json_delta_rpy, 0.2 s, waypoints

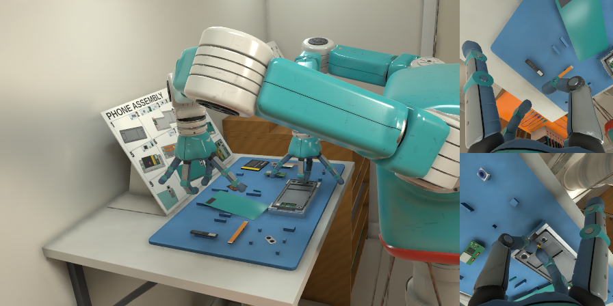R 328 -79 34, 0 0 -100, 2 100 0, 2, tips 0 -8 111, 90 0 114, 0 8 111, -90 0 113. L 481 207 126, -1 0 -100, -2 -100 0, 26, tips 0 20 111, 94 0 110, 0 -20 111, -96 0 109. Base. Camera 83 892 480, 40 -85 -33, -91 -39 -9

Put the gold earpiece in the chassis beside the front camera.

{"right": {"position": {"x": 0.0, "y": 0.1, "z": -1.7}, "rotation": {"roll": 0.0, "pitch": 0.0, "yaw": 0.2}, "grip": 0.00, "thumb": {"thumb_x": 0.0, "thumb_y": 1.2, "thumb_z": -1.3}, "index": {"index_x": 0.6, "index_y": 0.0, "index_z": -0.6}, "middle": {"middle_x": 0.0, "middle_y": -3.0, "middle_z": -2.2}, "ring": {"ring_x": -0.1, "ring_y": 0.0, "ring_z": -0.1}}, "left": {"position": {"x": 0.1, "y": 0.0, "z": 0.1}, "rotation": {"roll": 0.1, "pitch": -0.1, "yaw": -0.1}, "thumb": {"thumb_x": 0.0, "thumb_y": -0.1, "thumb_z": 0.0}, "index": {"index_x": 2.0, "index_y": 0.0, "index_z": -1.9}, "middle": {"middle_x": 0.0, "middle_y": -0.1, "middle_z": -0.1}, "ring": {"ring_x": 0.7, "ring_y": 0.0, "ring_z": 0.3}}}
